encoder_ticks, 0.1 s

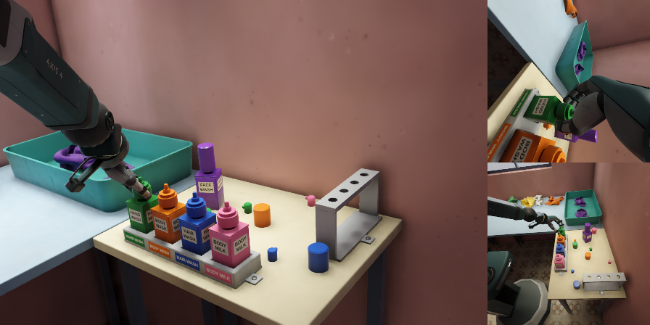R joints -36 8 119 5 -47, 505 307 914, 52 -17 -84, 31 95 0, 39, tips 15 20 124, 24 74 126, 6 74 125. Torso joints 469. Base. Camera 8 -395 1269, 71 61 -35, 63 -78 -7
1637,2142,3405,2100,1513,39,15,20,124,24,74,126,6,74,125,469,0,0,2048

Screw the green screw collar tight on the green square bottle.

1637,2142,3405,2099,1510,39,15,21,124,24,74,126,6,74,125,469,0,0,2048
